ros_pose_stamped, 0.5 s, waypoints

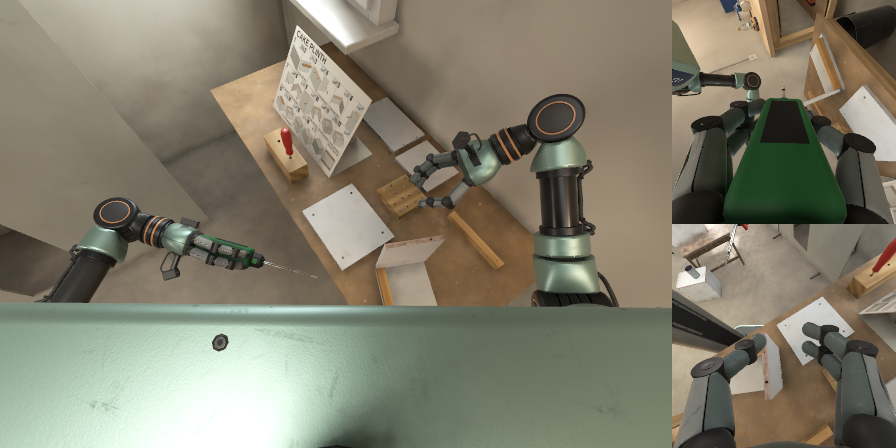R 421 -175 337, -11 70 -71, 99 7 -9, 39, tips 0 -29 145, 12 28 147, -12 28 146. L 289 192 292, -23 -94 -23, 40 13 -91, 35, tips 0 26 145, 12 -26 146, -12 -26 146. Base. Camera 113 2 830, 42 0 -91, 1 -100 0
right_pose: {position: {x: 0.4210, y: -0.1746, z: 0.3369}, orientation: {x: -0.641, y: -0.666, z: -0.229, w: 0.305}}
right_gripper: {position: 0.0393}
right_thumb: {thumb_x: 0.0000, thumb_y: -0.0285, thumb_z: 0.1455}
right_index: {index_x: 0.0115, index_y: 0.0279, index_z: 0.1466}
right_middle: {middle_x: -0.0115, middle_y: 0.0278, middle_z: 0.1465}
left_pose: {position: {x: 0.2886, y: 0.1923, z: 0.2918}, orientation: {x: 0.237, y: 0.749, z: -0.617, w: 0.040}}
left_gripper: {position: 0.0349}
left_thumb: {thumb_x: 0.0000, thumb_y: 0.0258, thumb_z: 0.1447}
left_index: {index_x: 0.0115, index_y: -0.0265, index_z: 0.1462}
left_middle: {middle_x: -0.0115, middle_y: -0.0259, middle_z: 0.1460}
base: {forward: 0.0000, left: 0.0000, turn_left: 0.000}

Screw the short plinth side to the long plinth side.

right_pose: {position: {x: 0.4215, y: -0.1753, z: 0.3366}, orientation: {x: -0.641, y: -0.665, z: -0.230, w: 0.305}}
right_gripper: {position: 0.0394}
right_thumb: {thumb_x: 0.0000, thumb_y: -0.0288, thumb_z: 0.1455}
right_index: {index_x: 0.0115, index_y: 0.0284, index_z: 0.1462}
right_middle: {middle_x: -0.0115, middle_y: 0.0276, middle_z: 0.1465}
left_pose: {position: {x: 0.2892, y: 0.1917, z: 0.2923}, orientation: {x: 0.237, y: 0.750, z: -0.617, w: 0.040}}
left_gripper: {position: 0.0203}
left_thumb: {thumb_x: 0.0000, thumb_y: -0.0170, thumb_z: 0.1198}
left_index: {index_x: 0.0115, index_y: 0.0034, index_z: 0.1358}
left_middle: {middle_x: -0.0115, middle_y: 0.0120, middle_z: 0.1270}
base: {forward: -0.0018, left: -0.0092, turn_left: 0.171}
